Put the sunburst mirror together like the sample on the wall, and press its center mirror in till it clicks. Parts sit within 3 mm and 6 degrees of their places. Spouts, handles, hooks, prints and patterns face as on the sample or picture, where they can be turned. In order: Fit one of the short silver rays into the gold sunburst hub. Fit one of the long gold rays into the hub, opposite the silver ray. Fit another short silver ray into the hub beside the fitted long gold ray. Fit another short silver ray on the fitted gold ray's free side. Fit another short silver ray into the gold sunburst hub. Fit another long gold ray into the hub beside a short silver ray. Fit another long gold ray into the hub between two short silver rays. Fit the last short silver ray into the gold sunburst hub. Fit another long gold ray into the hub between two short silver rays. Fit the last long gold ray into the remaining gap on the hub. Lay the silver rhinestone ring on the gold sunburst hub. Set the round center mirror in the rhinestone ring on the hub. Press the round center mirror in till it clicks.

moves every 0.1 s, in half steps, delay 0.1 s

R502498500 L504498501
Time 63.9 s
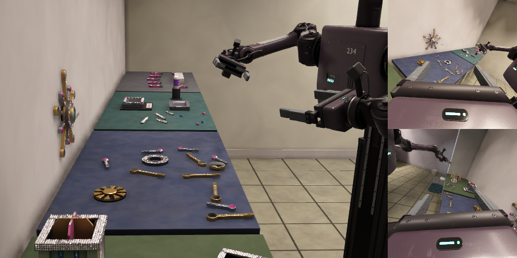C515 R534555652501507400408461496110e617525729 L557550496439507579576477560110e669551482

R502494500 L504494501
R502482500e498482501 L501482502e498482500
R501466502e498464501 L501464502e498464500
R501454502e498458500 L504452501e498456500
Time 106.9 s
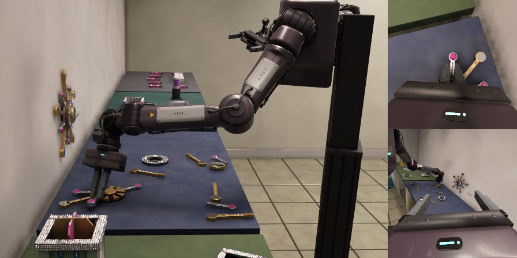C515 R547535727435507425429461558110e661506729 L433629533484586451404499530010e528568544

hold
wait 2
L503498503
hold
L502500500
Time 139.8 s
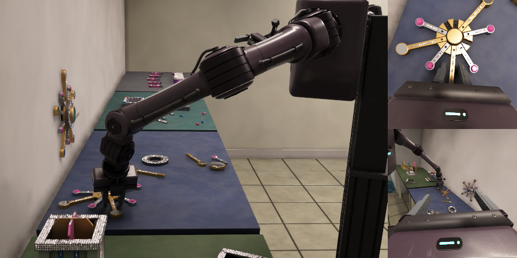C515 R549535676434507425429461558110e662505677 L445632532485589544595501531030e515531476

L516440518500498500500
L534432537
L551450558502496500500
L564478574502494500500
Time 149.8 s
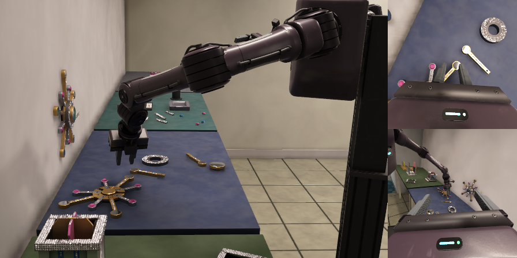C515 R549535676434507425429461558110e662505677 L448619581481586548594501535030e505532492

L576500565498494500500
L576500567500496500500
L578500567500496500500
L578498565500494500500
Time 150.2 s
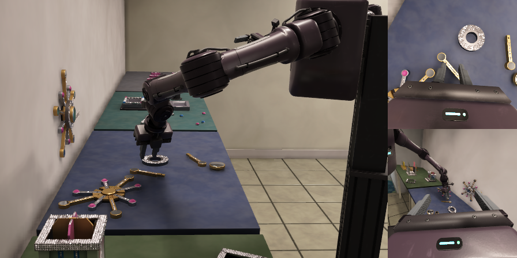C515 R549535676434507425429461558110e662505677 L465619596480586547592500539030e504536496

L576498565500494500500
L576500565500494500500
L576500567500494500500
L576500565500494500500
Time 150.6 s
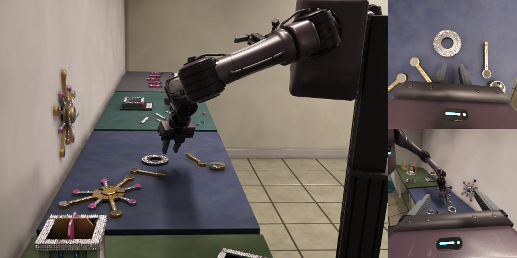C515 R549535676434507425429461558110e662505677 L482619611478586546590500543030e503540506

L575502562500494500500
L570512559500496500500
L560524550500496500500e507522564
L534530527
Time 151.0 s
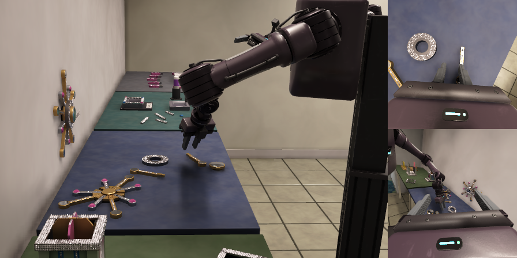C515 R549535676434507425429461558110e662505677 L498620626476586545588500547030e503546520

L509528506
L501518496
hold
hold
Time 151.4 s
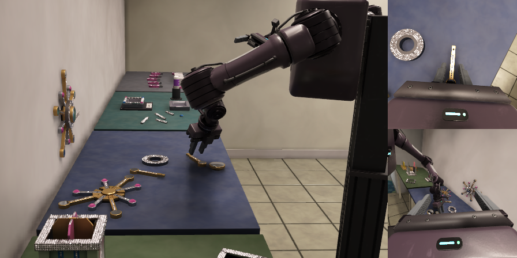C515 R549535676434507425429461558110e662505677 L502626630475586544588500548030e504549525

hold
L500510502
L497522505
L497524505
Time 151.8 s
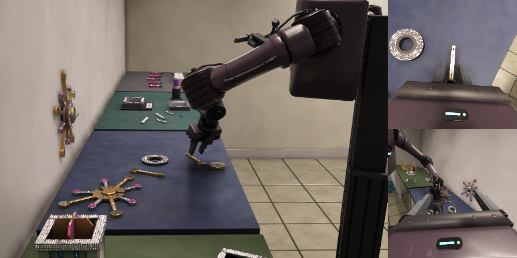C515 R549535676434507425429461558110e662505677 L502627630475586544588500548030e504549525

L497518505500500500470
L497512503
L500506502
hold
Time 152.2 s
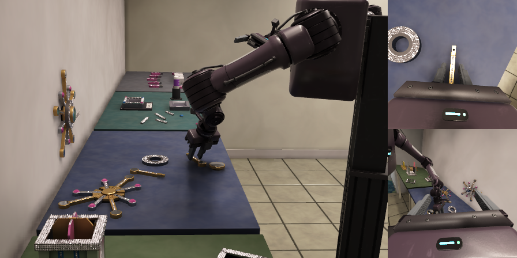C515 R549535676434507425429461558110e662505677 L501632632475586544588500548030e505550527

hold
hold
hold
hold
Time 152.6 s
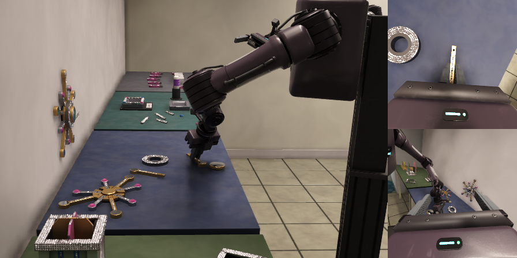C515 R549535676434507425429461558110e662505677 L501632632475586544588500548010e505550528

hold
L500480498
L500460494
L488442474500490500500
L473438450500480500500
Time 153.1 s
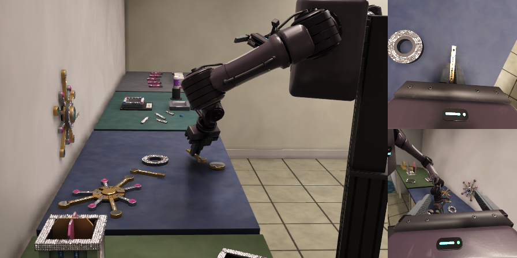C515 R549535676434507425429461558110e662505677 L501626631475586544587500549010e505549527

L459458424500472500500
L448482404500466500500
L445496399500462500500
L445498399500462500500
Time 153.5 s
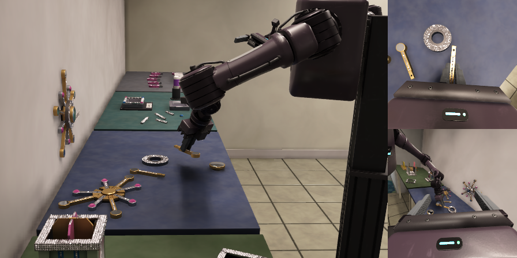C515 R549535676434507425429461558110e662505677 L491619613466586537573500568010e504546514

L447500400500462500500
L449500398500462500500
L447498398500462500500
L447500398500462500500
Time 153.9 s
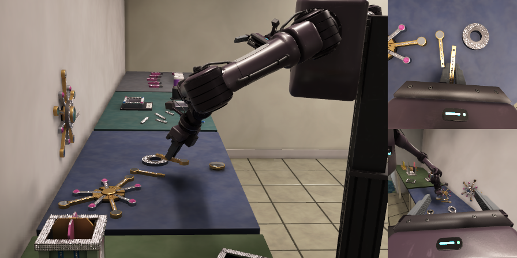C515 R549535676434507425429461558110e662505677 L479619591457586526551500586010e507544499

L449500398498464500500
L447498398498464500500
L447500398500462500500
L451506399500462502500
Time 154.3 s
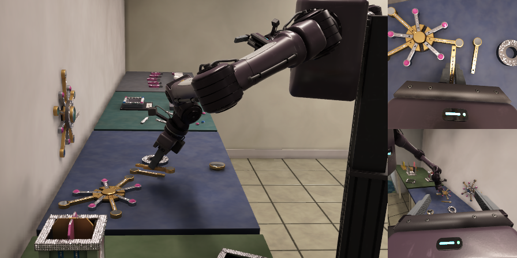C515 R549535676434507425429461558110e662506677 L467619569452587512524500597010e511541487

L457520411500468502500e513486474
L463536425500474500500e510494484
L478540457500484500500
L495536486
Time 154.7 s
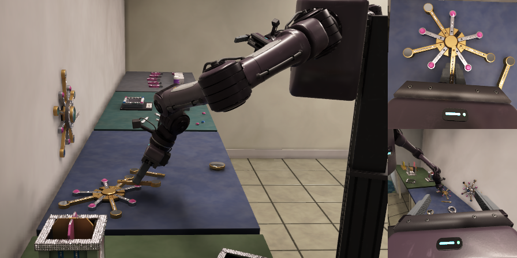C515 R549535676434507425429461558110e662505677 L458625551450587500501500600010e514539480

L502518499
hold
L502500499
hold
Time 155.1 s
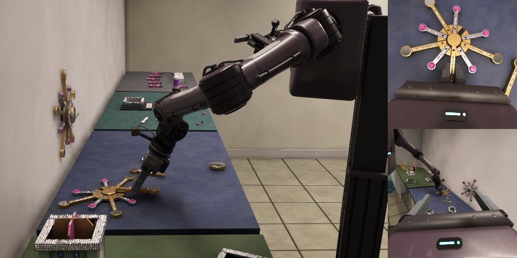C515 R549535676434507425429461558110e662505677 L457628550450586500500500600010e515540481

hold
L500504498
L502510499
L502514499
